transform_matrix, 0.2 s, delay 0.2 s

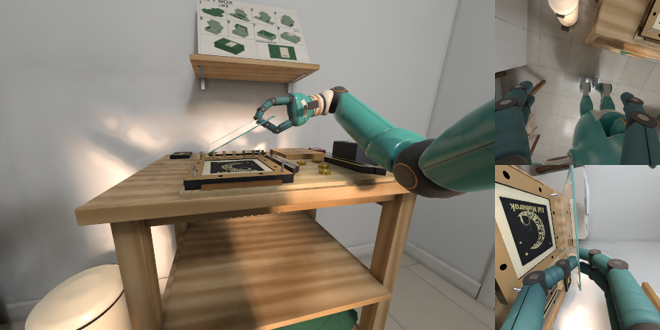R 601 -242 947, 17 96 -23, 4 23 97, 0, tips 0 -7 143, 12 6 146, -12 6 146. L 359 192 1070, 0 0 -100, 0 -100 0, 126, tips 0 75 145, 12 -74 147, -12 -74 147. Base. Camera 178 -35 925, 91 -36 -22, -37 -93 0
right matrix: -0.984 0.042 0.173 0.601 0.178 0.229 0.957 -0.242 0.001 0.972 -0.233 0.947; gripper: 0.000; thumb: 0.000 -0.007 0.143; index: 0.012 0.006 0.146; middle: -0.012 0.006 0.146
left matrix: 1.000 0.000 0.000 0.359 0.000 -1.000 0.000 0.192 0.000 0.000 -1.000 1.070; gripper: 0.126; thumb: 0.000 0.075 0.145; index: 0.012 -0.074 0.147; middle: -0.012 -0.074 0.147
base: 0.000 0.000 0.000

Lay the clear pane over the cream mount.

right matrix: -0.991 0.009 0.136 0.604 0.129 0.385 0.914 -0.241 -0.044 0.923 -0.383 0.905; thumb: 0.000 0.024 0.122; index: 0.012 -0.021 0.130; middle: -0.012 -0.022 0.129
left matrix: 1.000 0.001 0.000 0.359 0.001 -1.000 0.000 0.192 0.000 0.000 -1.000 1.070
